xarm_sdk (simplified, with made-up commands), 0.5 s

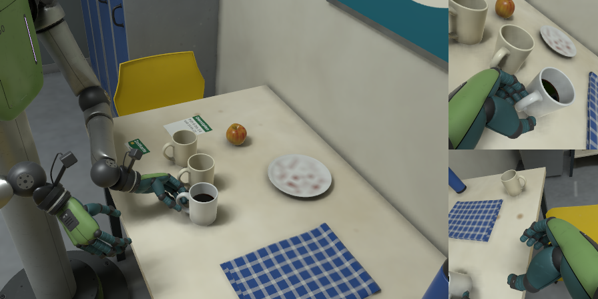R 424 -278 918, 57 52 -64, 50 -83 -24, 60, tips 15 9 124, 21 84 125, 4 84 125, -12 85 122, -28 87 109. L 521 -73 805, 79 -33 -52, -26 -94 21, 34, tips 15 -23 125, 21 -71 125, 4 -72 125, -12 -72 122, -27 -74 109. Camera 690 -883 1671, -6 77 -63, 99 11 5
right.set_servo_cartesian([423.7, -277.6, 918.4, -159.7, -47.2, 15.6])
right.set_gripper_position(531)
right.move_thumb(14.9, 9.3, 124.4)
right.move_index(20.9, 84.4, 125.5)
right.move_middle(4.1, 84.1, 125.2)
right.move_ring(-12.4, 85.1, 121.7)
right.move_little(-27.5, 86.8, 109.2)
left.set_servo_cartesian([521.0, -73.3, 804.7, 157.6, -56.0, 3.4])
left.set_gripper_position(300)
left.move_thumb(15.2, -22.6, 124.5)
left.move_index(20.9, -71.2, 125.4)
left.move_middle(4.1, -71.7, 125.2)
left.move_ring(-12.4, -71.8, 121.6)
left.move_little(-27.4, -74.2, 109.1)

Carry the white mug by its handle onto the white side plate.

right.set_servo_cartesian([423.6, -277.6, 918.5, -159.7, -47.3, 15.6])
right.set_gripper_position(533)
right.move_thumb(15.0, 9.2, 124.4)
right.move_index(20.9, 84.3, 125.5)
right.move_middle(4.1, 83.3, 125.2)
right.move_ring(-12.5, 84.9, 121.7)
right.move_little(-27.9, 86.8, 108.9)
left.set_servo_cartesian([523.0, -74.0, 802.3, 157.6, -55.8, 3.2])
left.set_gripper_position(241)
left.move_thumb(15.2, -26.6, 124.5)
left.move_index(20.9, -67.1, 125.3)
left.move_middle(4.1, -67.7, 125.2)
left.move_ring(-12.4, -67.8, 121.6)
left.move_little(-27.4, -70.2, 109.1)
